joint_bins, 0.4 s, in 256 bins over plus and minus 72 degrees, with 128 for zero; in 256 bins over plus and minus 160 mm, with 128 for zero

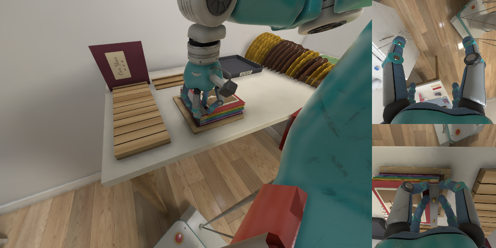R joints 32 59 -50 134 61 -99 48, 291 -273 34, -2 -6 -100, 92 39 -5, 29, tips 0 -21 123, 22 0 123, 0 22 123, -21 0 122. L joints 80 105 -58 110 -67 103 -62, 343 467 347, 0 1 -100, 0 -100 -1, 126, tips 0 73 123, 73 0 123, 0 -73 123, -73 0 123. Torso joints 475. Base. Head -45 46. Camera 133 -57 248, 49 -49 -72, -71 -71 0

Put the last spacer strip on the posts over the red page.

128 128 128 128 128 128 128 81 128 122 128 133 128 128 128 133 128 123 128 128 128 128 128 128 128 128 128 255 128 128 128 128 128 128 128 128 128 128 128 128 128 128 128 128 128 128
